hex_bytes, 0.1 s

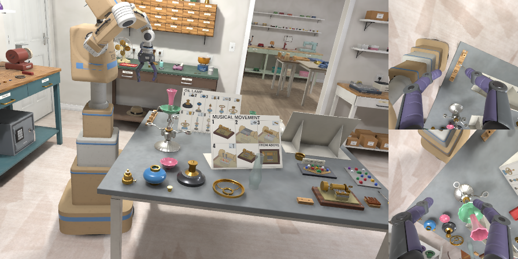R -234 376 1683, 0 100 0, 77 0 63, 77, tips 0 -47 146, 0 47 147. L -323 375 2244, 0 100 1, 93 0 37, 45, tips 0 31 146, 0 -30 147. Base. Camera 766, 4 36 93, 99 -10 0

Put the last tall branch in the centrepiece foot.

80180680080080080061E800800800800800800802805802800800800A298008008008008008007F980B8BF
